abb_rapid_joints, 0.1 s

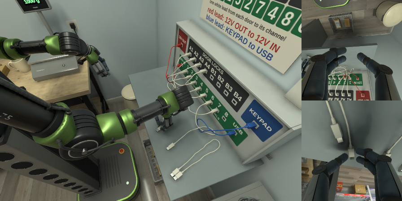R joints -12 9 77 36 -102 84, 447 -88 37, -14 -11 -98, 42 -91 4, 17, tips 0 -17 144, 12 17 146, -12 17 146. L joints -10 -50 139 -42 -71 -76, 252 259 164, 37 -8 -93, 21 98 0, 24, tips 0 21 146, 12 -20 146, -12 -20 146. Torso joints 822. Base. Camera 319 -429 657, 16 63 -76, 95 -30 -5
T_ROB_R: MoveAbsJ [-12.1,9.4,76.7,35.7,-102.1,83.7], vmax, fine, tool0;
T_ROB_R: g_MoveTo 17.0;
T_ROB_R: Set_thumb [0.0,-16.8,144.2];
T_ROB_R: Set_index [11.5,17.3,145.8];
T_ROB_R: Set_middle [-11.5,17.2,146.1];
T_ROB_L: MoveAbsJ [-10.4,-50.5,139.4,-42.1,-71.4,-75.9], vmax, fine, tool0;
T_ROB_L: g_MoveTo 24.4;
T_ROB_L: Set_thumb [0.0,21.2,145.7];
T_ROB_L: Set_index [11.5,-20.5,146.4];
T_ROB_L: Set_middle [-11.5,-20.1,146.4];
Set_torso [821.9];
Set_base [0.0,0.0,0.0];

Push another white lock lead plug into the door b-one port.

T_ROB_R: MoveAbsJ [-12.2,9.8,73.3,35.3,-99.6,82.0], vmax, fine, tool0;
T_ROB_R: g_MoveTo 14.9;
T_ROB_R: Set_thumb [0.0,-19.9,146.2];
T_ROB_R: Set_index [11.5,18.3,146.8];
T_ROB_R: Set_middle [-11.5,18.2,147.1];
T_ROB_L: g_MoveTo 24.1;
T_ROB_L: Set_index [11.5,-20.3,146.3];
T_ROB_L: Set_middle [-11.5,-20.0,146.5];
Set_base [0.1,0.0,0.0];
